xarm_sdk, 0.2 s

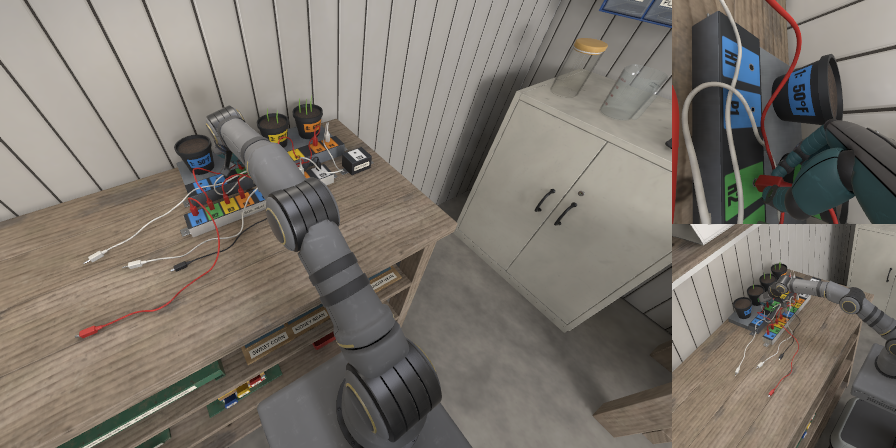R 716 11 67, 18 -44 -88, 87 49 -7, 2, tips 12 28 104, 13 49 105, 5 37 55. Base. Head -30 49. Camera 8 119 570, 57 -34 -75, -51 -86 0
arm.set_servo_cartesian([716.3, 11.1, 66.9, -175.7, 28.0, 121.7])
arm.set_gripper_position(23)
arm.move_thumb(12.1, 28.5, 104.1)
arm.move_index(13.5, 49.3, 105.3)
arm.move_middle(5.3, 37.3, 54.5)
base.move(0.0, 0.0, 0.0)
head.move(-30.5, 48.7)

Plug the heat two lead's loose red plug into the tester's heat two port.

arm.set_servo_cartesian([717.1, 9.2, 71.2, -182.1, 14.4, 110.3])
arm.set_gripper_position(126)
arm.move_thumb(13.1, 21.5, 104.1)
arm.move_index(12.5, 57.3, 105.3)
arm.move_middle(5.3, 36.7, 62.1)
base.move(0.0, -0.1, 0.0)
